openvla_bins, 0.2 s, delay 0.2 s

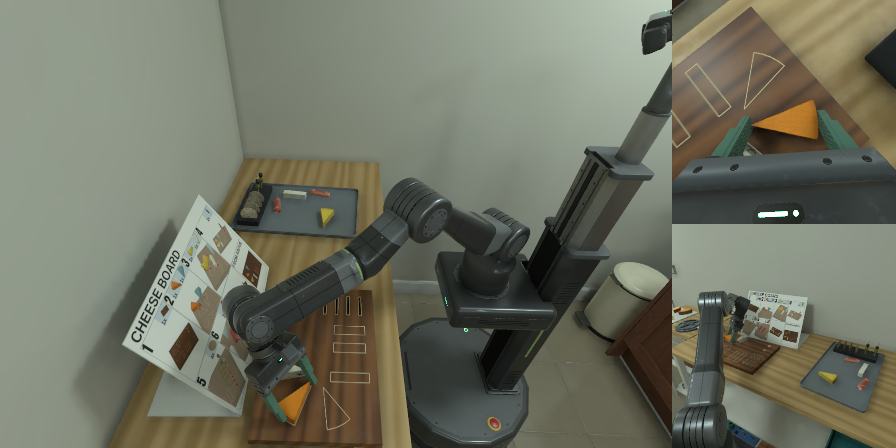R -81 350 733, 38 87 32, -60 50 -63, 83. Base. Camera 782, 2 -77 -63

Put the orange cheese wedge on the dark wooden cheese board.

128 128 129 128 128 128 228 128 128 128
